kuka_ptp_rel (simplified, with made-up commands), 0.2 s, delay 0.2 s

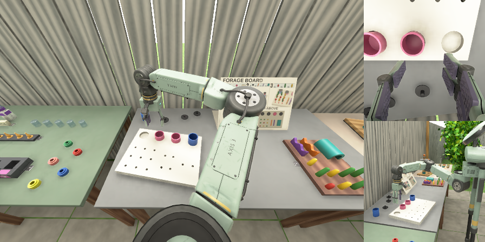R joints 35 106 -86 99 -73 91 -105, 713 139 111, 0 0 -100, 18 98 0, 63. Torso joints 618. Base. Head 0 42. Camera 239 0 554, 74 0 -67, 0 -100 0

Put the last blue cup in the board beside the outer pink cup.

PTP_REL {A1 -7.52, A2 -1.00, A3 -1.98, A4 -11.97, A5 -1.25, A6 1.07, A7 -4.61}
GRIP(70.2)
